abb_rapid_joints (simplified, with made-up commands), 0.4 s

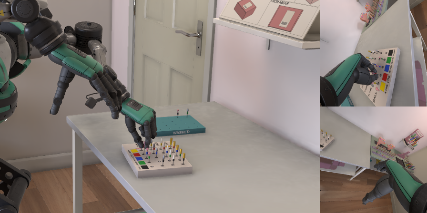R joints 69 130 -32 123 119 -65 9, 370 -418 294, 0 0 -100, 100 0 0, 96, tips 15 -12 123, 21 106 124, 4 106 125, -13 107 122, -28 104 102. L joints 106 37 -102 121 42 -66 62, 510 13 54, 21 13 -97, -84 53 -11, 0, tips 15 -38 125, 16 -55 125, 6 -43 72, -10 -40 65, -21 -39 58. Torso joints 160. Camera 438 -1421 614, 8 95 -30, 100 -7 4
T_ROB_R: MoveAbsJ [69.2,129.7,-31.7,123.3,119.5,-64.8,9.1], v10, fine, tool0;
T_ROB_R: g_MoveTo 96.0;
T_ROB_R: Set_thumb [14.9,-12.0,123.1];
T_ROB_R: Set_index [21.1,105.6,124.2];
T_ROB_R: Set_middle [3.9,106.3,125.3];
T_ROB_R: Set_ring [-12.6,106.7,121.6];
T_ROB_R: Set_little [-28.2,104.4,102.2];
T_ROB_L: MoveAbsJ [106.5,37.2,-102.1,121.2,41.7,-65.9,61.9], v10, fine, tool0;
T_ROB_L: g_MoveTo 0.0;
T_ROB_L: Set_thumb [15.0,-38.0,124.6];
T_ROB_L: Set_index [16.2,-55.1,125.5];
T_ROB_L: Set_middle [6.1,-43.3,72.3];
T_ROB_L: Set_ring [-9.8,-39.9,64.7];
T_ROB_L: Set_little [-21.5,-39.4,58.3];
Set_torso [159.8];

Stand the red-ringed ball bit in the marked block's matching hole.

T_ROB_L: MoveAbsJ [105.5,37.1,-102.6,120.9,40.4,-65.6,62.3], v30, fine, tool0;
T_ROB_L: Set_thumb [15.1,-39.4,124.2];
T_ROB_L: Set_index [16.2,-53.7,125.1];
T_ROB_L: Set_middle [6.1,-43.3,72.2];
T_ROB_L: Set_ring [-10.0,-40.2,65.0];
T_ROB_L: Set_little [-21.2,-39.4,58.2];
